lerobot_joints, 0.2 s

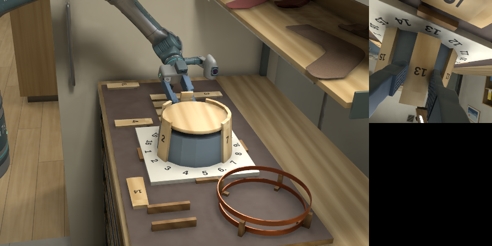R joints -16 65 73 -70 74 135, 722 -35 106, 19 -89 -42, 98 21 -1, 37. Torso joints 247. Base. Camera 481 -1285 701, 16 87 -46, 99 -15 5
{"j1.pos": -16.0, "j2.pos": 64.6, "j3.pos": 72.6, "j4.pos": -69.9, "j5.pos": 74.4, "j6.pos": 135.1, "grip.pos": 41, "t1.pos": 247.1, "forward.pos": 0.0, "left.pos": 0.0, "turn_left.pos": 0.0}

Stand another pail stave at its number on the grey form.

{"j1.pos": -14.7, "j2.pos": 64.8, "j3.pos": 73.4, "j4.pos": -71.3, "j5.pos": 73.0, "j6.pos": 136.5, "grip.pos": 30, "t1.pos": 247.1, "forward.pos": 0.0, "left.pos": 0.1, "turn_left.pos": 0.0}
